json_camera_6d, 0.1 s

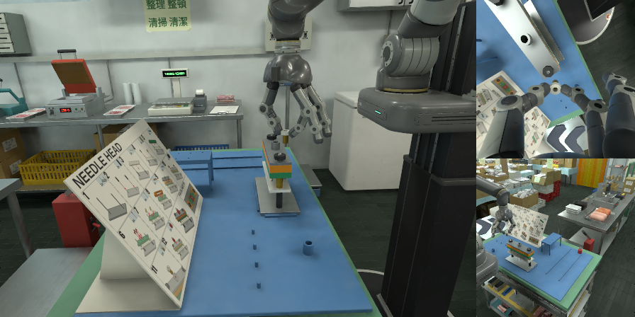R 119 -77 757, 3 94 34, 83 17 -54, 17, tips 0 -22 176, 30 95 176, 0 19 178, -30 95 176. Base. Camera 458, -3 -94 -35
{"arm": {"position": [0.119, -0.077, 0.757], "rotation": [0.563, -0.299, 0.771, 0.826, 0.167, -0.538], "gripper": 0.017, "thumb": [0.000, -0.022, 0.176], "index": [0.030, 0.095, 0.176], "middle": [0.000, 0.019, 0.178], "ring": [-0.030, 0.095, 0.176]}, "base": [0.000, 0.000, 0.000]}

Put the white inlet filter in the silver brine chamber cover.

{"arm": {"position": [0.108, -0.089, 0.809], "rotation": [0.564, -0.304, 0.768, 0.825, 0.173, -0.538], "gripper": 0.003, "thumb": [0.000, -0.016, 0.174], "index": [0.030, 0.095, 0.176], "middle": [0.000, 0.010, 0.175], "ring": [-0.030, 0.095, 0.176]}, "base": [0.000, 0.000, 0.000]}
